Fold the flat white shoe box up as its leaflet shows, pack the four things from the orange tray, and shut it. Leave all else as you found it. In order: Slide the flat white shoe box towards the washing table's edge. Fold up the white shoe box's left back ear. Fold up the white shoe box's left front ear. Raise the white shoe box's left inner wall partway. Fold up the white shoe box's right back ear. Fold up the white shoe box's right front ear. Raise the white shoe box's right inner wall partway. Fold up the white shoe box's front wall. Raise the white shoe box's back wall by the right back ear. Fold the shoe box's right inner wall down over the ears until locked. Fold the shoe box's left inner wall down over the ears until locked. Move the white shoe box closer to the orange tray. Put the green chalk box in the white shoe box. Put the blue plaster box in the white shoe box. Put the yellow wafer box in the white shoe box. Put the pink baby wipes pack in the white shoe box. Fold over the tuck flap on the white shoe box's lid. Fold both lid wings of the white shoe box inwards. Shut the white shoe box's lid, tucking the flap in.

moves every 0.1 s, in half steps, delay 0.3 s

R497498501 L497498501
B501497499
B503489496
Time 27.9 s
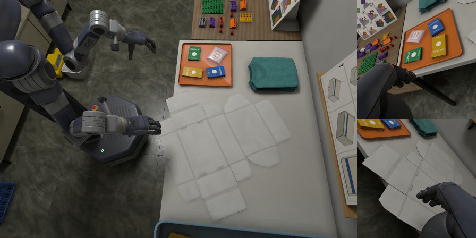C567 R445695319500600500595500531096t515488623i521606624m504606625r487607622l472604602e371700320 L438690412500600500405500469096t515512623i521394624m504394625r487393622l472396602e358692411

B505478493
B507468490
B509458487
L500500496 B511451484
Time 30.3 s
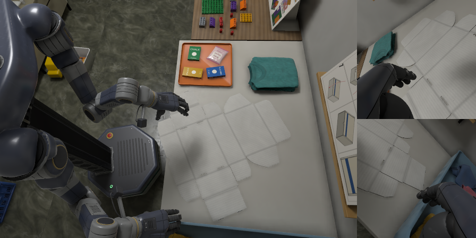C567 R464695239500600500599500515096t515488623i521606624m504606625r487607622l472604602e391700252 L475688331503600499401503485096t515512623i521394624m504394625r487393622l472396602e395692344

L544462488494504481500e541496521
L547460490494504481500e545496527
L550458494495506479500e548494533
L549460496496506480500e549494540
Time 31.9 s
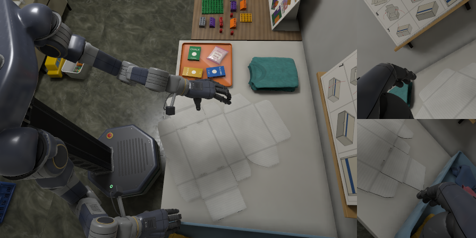C567 R464694240500600500599500515096t515488623i521606624m504606625r487607622l472604602e391700252 L516677337539592495408539497096t515512623i521394624m504394625r487393622l472396602e427685386

L506558559504496511500e494488557
L501556556502494510500e490490551
L499550551503494508500e489492544
L497542546503496508500e491492536
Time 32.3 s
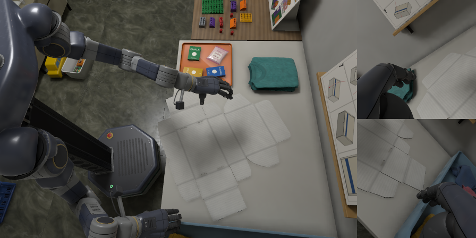C567 R464695240500600500599500515096t515488623i521606624m504606625r487607622l472604602e391700252 L519691350532595499405532496096t515512623i521394624m504394625r487393622l472396602e426683401

L497534537501496507500e493494528
L495524527e495496520
L496512516499498502500e496496512
hold
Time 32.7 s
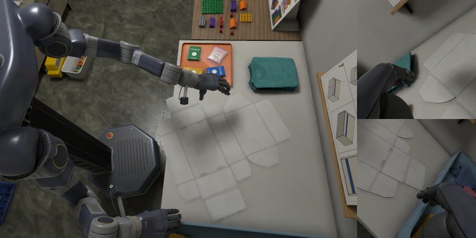C567 R464695240500600500599500515096t515488623i521606624m504606625r487607622l472604602e391700252 L519701360527596502404527493096t515512623i521394624m504394625r487393622l472396602e424681409

hold
hold
hold
hold
L497498501
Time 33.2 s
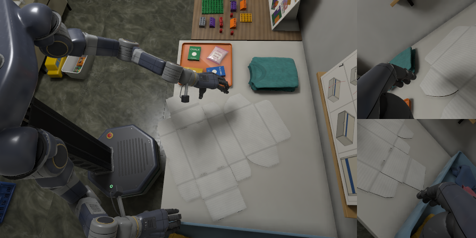C567 R464695240500600500599500515096t515488623i521606624m504606625r487607622l472604602e391700252 L518702361526597502404526492096t515512623i521394624m504394625r487393622l472396602e423681410

L495498502
hold
L497498501
hold
R503498504t500503501i500497501m500497500r500497500l500498501 L499502502t500497501i500503501m500503500r500503500l500502501
R535500515502494496500t500511501i500489501m500488500r500488500l500491504 L499524502502500501500t500489501i500511501m500512500r500512500l500509504
R574502531504488493500t500512501i500489501m500488500r500488500 L500550504t500488501i500511501m500512500r500512500
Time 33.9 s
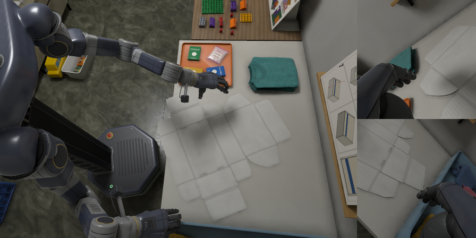C567 R464694240500600500599500515096t515488623i521606624m504606625r487607622l472604602e391700252 L518702362526597502404526492096t515512623i521394624m504394625r487393622l472396602e423681410

R595504539502486492500t500512500i500488500m500488500r500489500 L501562507t500488500i500512500m500512500r500512500
R598504541503484490500t500503500i500499500m500499500r500495500l501496502 L502560510t500494501i500502500m500501500r500505500l501504502
R597502542503484490500t500515501i500493501m500496500r500496500l501496502 L499538506t500498500i500501500m500502500r500502500l501504502
R596502541503486490500t500504500i500499500m500499500e552476468 Lt500492500i500503500m500502500r500502500
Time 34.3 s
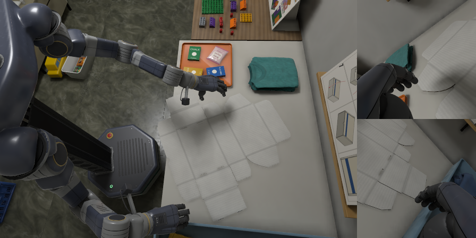C567 R478695245503600502597497522078t515500624i521593626m504594625r488594622l472596606e397697246 L519711362525597503404525492078t515500624i521407626m504406625r488406622l472404606e420684409

R596502541504486488500t500515500i500493500m500495500l500498501e555474472 Lt501479499i500511500m500507500l500502501
R596502540504486488500t500495499i500502499m500498500 Lt500499500i500501500m500501500
R598502541504484488500i500501500 Lt500506500i500499500m500501500
R598502541504484488500
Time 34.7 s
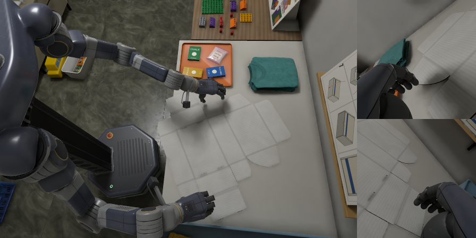C567 R500696254509600505594490533065t515510625i521589626m504591625r488590622l473592608e409692239 L519716363525597503404526492063t515489625i521412626m504410625r488410622l473408608e419686409

R596502540505486489500
R596502541505486489500
R596506541504484488500
R595510539504484488500e571458515
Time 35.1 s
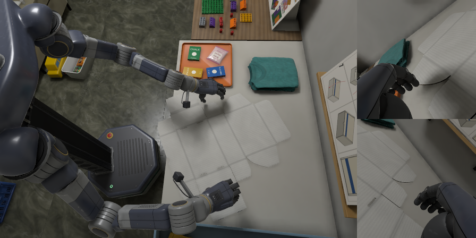C567 R522697262514599509588483543070t515505624i521590626m504589625r488590622l472592608e423685238 L519716363525597503404526492069t515495625i521411626m504411625r488410622l472408608e419686409

R588528533503486490500e563462523
R576550527503490490500
R554572518501494494500
R530580506500498496500
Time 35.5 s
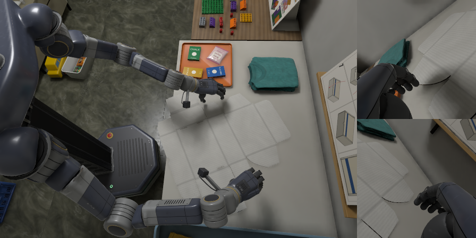C567 R543701271519597514582477553070t515505624i521590626m504589625r488590622l472592608e439677241 L519716363525597503404526492069t515495625i521411626m504411625r488410622l472408608e419686409

R513554502
R502520501
hold
hold
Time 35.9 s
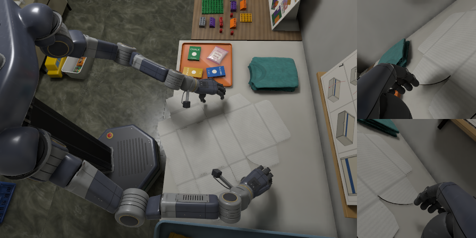C567 R551716273521597515579474555070t515505624i521590626m504589625r488590622l472592608e444676248 L519716363525597503404526492069t515495625i521411626m504411625r488410622l472408608e419686409

hold
hold
R497496501
hold
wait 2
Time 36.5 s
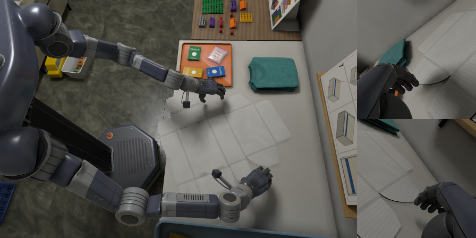C567 R551716273522597515579474555070t515505624i521590626m504589625r488590622l472592608e444676248 L519716363525597503404526492069t515495625i521411626m504411625r488410622l472408608e419686409

Re504492493
Re502486483
Re503480477
Re504476475
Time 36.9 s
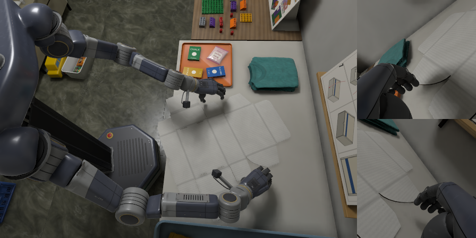C567 R551716273521597515579474555070t515505624i521590626m504589625r488590622l472592608e444676247 L519716363525597503404526492069t515495625i521411626m504411625r488410622l472408608e419686409

R496498503e505476478
Re505476480
Re505474480
Re506476483
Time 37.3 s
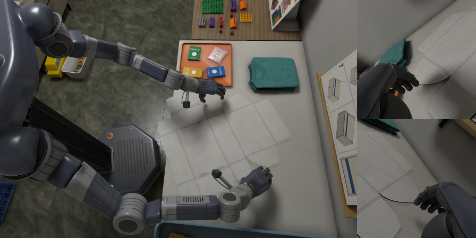C567 R551716273522597515579474555070t515505624i521590626m504589625r488590622l472592608e444671241 L519716363525597503404526492069t515495625i521411626m504411625r488410622l472408608e419686409

hold
hold
hold
R495508502 L497508501
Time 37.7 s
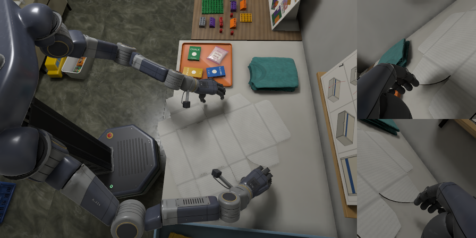C567 R551716273522597515579474555070t515505624i521590626m504589625r488590622l472592608e445667238 L519716363525597503404526492069t515495625i521411626m504411625r488410622l472408608e419686409

R494520504 L496520500
R493526505 L495524502e496502500
R492524507500498500500 L496522500
R487514507 L492514494
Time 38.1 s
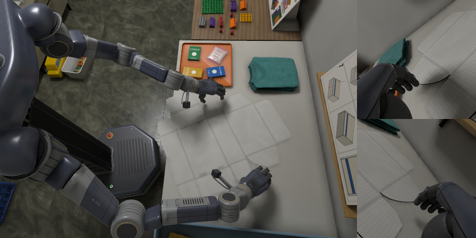C567 R551718273522597515579474555070t515505624i521590626m504589625r488590622l472592608e444668238 L518718363525597503404525492069t515495625i521411626m504411625r488410622l472408608e418687408

R481512511499500502500 L491514487
R475510505501504503500 L493514487500504500500t501503500
R468510497502508501500t505496501 L492512494500508500500t504505500
R457510492500512500500t505494501e456516467 L490512497500510500500t505506500
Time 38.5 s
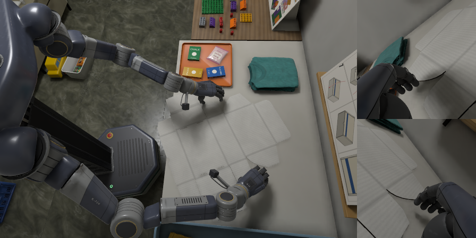C567 R548720274521597514579474555067t511508624i521590626m504589625r488590622l472592608e443670239 L518720362525597503404526492066t511492624i521411626m504411625r488410622l472408608e418687408

R447510489500512500500t505492501 L490512497498512499500t506508500
R439510487502514501500t505489500 L487512495498516499500t505510500
R433510486502516501500t505487500 L485512495500516500500t506511500
R428510486499518502500t504485499 L485512495500518500500t505513499
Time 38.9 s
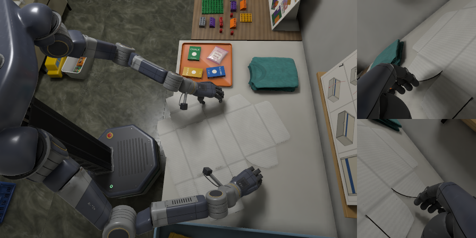C567 R541720273523597513583474550062t514512625i521590626m504589625r488590622l472592608e434672232 L517720361526597501403526499064t513489624i521411626m504411625r488410622l472408608e416687410

R426510487501518503500t503484499 L485512495500518500500t504514499
R425512489502518501500t502484498e421536496 L483512494500518500500t503515499
R425512489500518500500t501485498 L482512491500518500500t502516499
R425512489499518502500t501485498 L482512491500518500500t502516499
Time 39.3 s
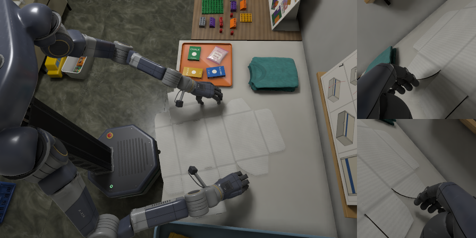C567 R527720269524597510589474538066t517509625i521590626m504589625r488590622l472592608e419678227 L515720361526597497404526512064t516490624i521411626m504411625r488410622l472408608e414687413

R428512491501518503500 L482512491499518502500t501516499
R434512494499516502500t500486498 L484514492499516502500t501515498e495492518
R440512494499514502500 L486514493500514500500t501515498
R449512495500512500500t499487498 L486514493500512500500t501514498
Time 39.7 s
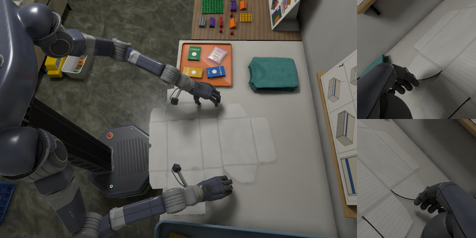C567 R510720267525597507593474524070t517505624i521590626m504589625r488590622l472592608e402687230 L512720358525597493407525526069t516495625i521411626m504411625r488410622l472408608e413685417

R459512497500510500500 L486514493500510500500t501513498
R476512499t499489499 Lt501512498
R491504500t500485498i500506500m500506500r500506500l500505498 L496508500t500505500i500503500m500504500r500504500l500506501
R503474499499498502500t500476496i500511500m500515500r500511500l500510495 L505476512500502500500t500492501i500511500m500512500r500512500l500512501
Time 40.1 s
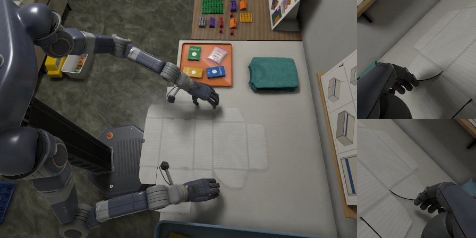C567 R502720266526596505595474517071t516503624i521590626m504589625r488590622l472592608e390693237 L510720357524597492409525533071t516497624i521411626m504411625r488410622l472408608e413683420

R509442504498494499500t500475494i500515498m500516500r500515500l500512494e531476464 L514444525499506497500t499490500r500512500l500506500
R501446543497484496500t500491498 L513442536498516490500i500504500m500505500r500505500l500504500
R486478585496476496500t500504502r500506500l500504498 L503466544499528488500t499491500i500503500m500503500r500503500l500502500
R481496605495472497500t499509504 L500480549500534487500t500495500i500506499m500504499l500503500
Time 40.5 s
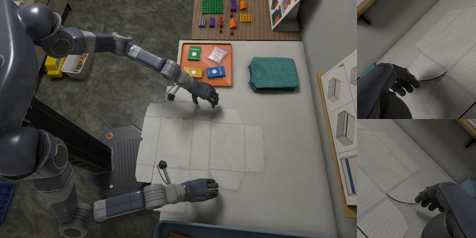C567 R502713267525597504595474520096t516479620i521603625m504604626r487603622l472602603e393691234 L512712360525596491411526537054t515490625i521421626m504421625r488421622l472418609e415680423

R482498607495470497500 L503484553498534486500t500498500i500503500m500502500
R484500604495470497500 L504486554498532486500t501494499i500504499m500502499e488464537
R482500603496472498500 L504484554500532487500t500499500i500498500m500499500e487484521
R482500603496472498500 L503482551500534487500e490504502
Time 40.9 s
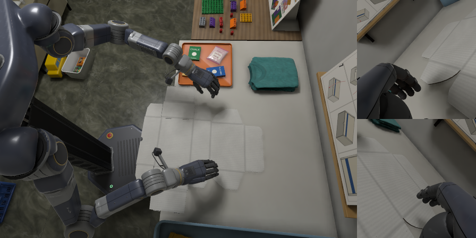C567 R499711289526596506587474541096t515487623i521606624m504606625r487607622l472605602e399691235 L513708371531594484425535557045t515484624i521425625m504424625r488423622l472420609e412671433

R482498603495472497500 L503484548498534486500e497514492
R482498603495472497500 L501484547498534486500
R482500603495472497500 L503484548500534487500
R482500603496472496500e566488524 L503484548500534487500
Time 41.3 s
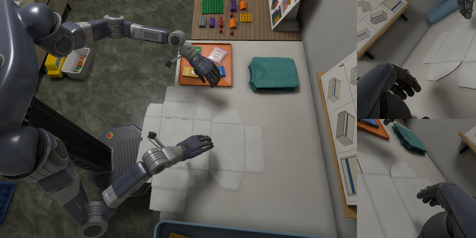C567 R495711312526596508576475560096t515488623i521606624m504606625r487607622l472604602e409691238 L514705382535590475445541573045t515483624i521423625m504423625r488423622l472420609e410671435

R484498595497474496500 L503486551500534487500
R489498557499484497500 L503486551500534487500
R495500518500494500500 L503484547500532487500
R498498499 L501488525500520491500
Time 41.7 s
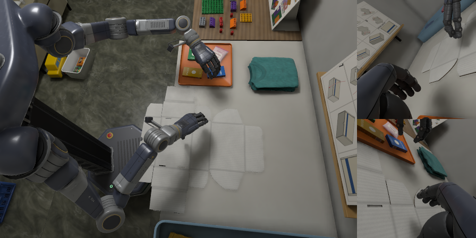C567 R492711332526596509564476573096t515488623i521606624m504606625r487607622l472604602e423689244 L515702392537587467467546583045t515483624i521423625m504423625r488423622l472420609e414669433

hold
hold
hold
hold
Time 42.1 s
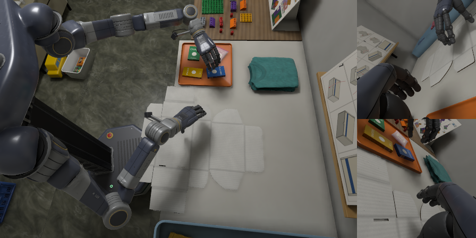C567 R492711334526596510562476575096t515488623i521606624m504606625r487607622l472604602e425689244 L516700398537584461483548586045t515483624i521423625m504423625r488423622l472420609e421665431

hold
R499502497
L497500496
hold
hold
